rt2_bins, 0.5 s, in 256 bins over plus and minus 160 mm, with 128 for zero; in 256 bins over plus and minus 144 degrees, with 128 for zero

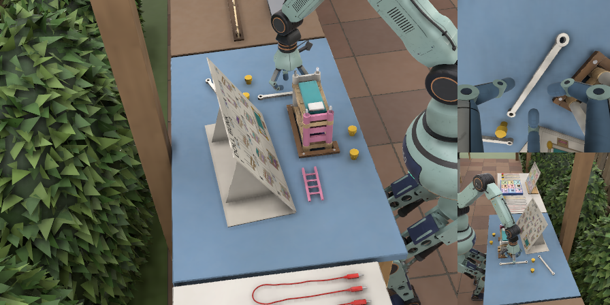R 347 -334 45, 0 0 -100, -3 100 0, 51, tips 0 -40 142, 26 15 133, -26 15 133. Base. Camera 548 1048 1164, 1 -70 -71, -99 8 -10

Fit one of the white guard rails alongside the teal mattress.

0 128 128 127 128 128 128 186 128 129 127 126 127 128 130 126 128 128 128 128
